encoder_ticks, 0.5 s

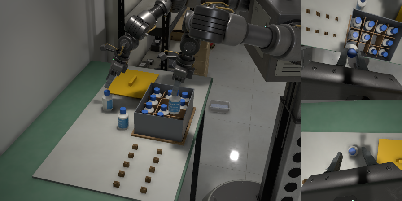R joints 96 -3 -127 53 -51 3 -23, 741 -79 993, 44 -2 -90, -5 -100 0, 60. L joints 111 23 -110 126 -68 -3 -6, 465 144 1076, 20 -6 -98, -30 -96 -1, 26. Torso joints 827. Base. Camera 620 1438 1824, -4 -85 -52, -100 3 2
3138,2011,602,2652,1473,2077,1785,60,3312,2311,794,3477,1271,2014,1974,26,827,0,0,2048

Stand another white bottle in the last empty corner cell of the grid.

3132,2014,599,2654,1487,2063,1780,60,3303,2294,796,3493,1271,2003,2006,17,827,0,0,2048
